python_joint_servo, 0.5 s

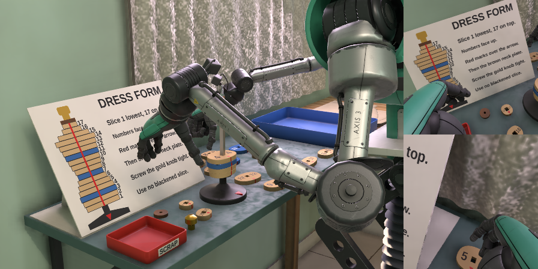R joints 68 31 -82 80 55 -41 60, 589 -24 75, -9 40 -91, 99 8 -7, 43, tips 16 7 125, 15 86 125, 6 44 74, -10 40 66, -22 39 59. L joints -15 29 32 132 59 -82 11, 372 312 173, 1 -38 -92, -100 -1 0, 96, tips 15 12 123, 21 -106 124, 4 -106 125, -13 -107 122, -28 -104 102. Torso joints 279. Camera -295 1054 496, 60 -75 -27, -78 -62 -2
right.servo_j([1.179, 0.549, -1.423, 1.396, 0.959, -0.724, 1.045])
right.gripper.move(0.043)
right.move_thumb(0.016, 0.007, 0.125)
right.move_index(0.015, 0.086, 0.125)
right.move_middle(0.006, 0.044, 0.074)
right.move_ring(-0.010, 0.040, 0.066)
right.move_little(-0.022, 0.039, 0.059)
left.servo_j([-0.259, 0.498, 0.551, 2.310, 1.037, -1.436, 0.191])
left.gripper.move(0.096)
left.move_thumb(0.015, 0.012, 0.123)
left.move_index(0.021, -0.106, 0.124)
left.move_middle(0.004, -0.106, 0.125)
left.move_ring(-0.013, -0.107, 0.122)
left.move_little(-0.028, -0.104, 0.102)
torso.move(0.279)

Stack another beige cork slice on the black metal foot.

right.servo_j([1.133, 0.469, -1.436, 1.192, 0.953, -0.583, 0.931])
right.gripper.move(0.044)
right.move_little(-0.021, 0.039, 0.059)
left.servo_j([-0.258, 0.498, 0.551, 2.310, 1.038, -1.437, 0.191])
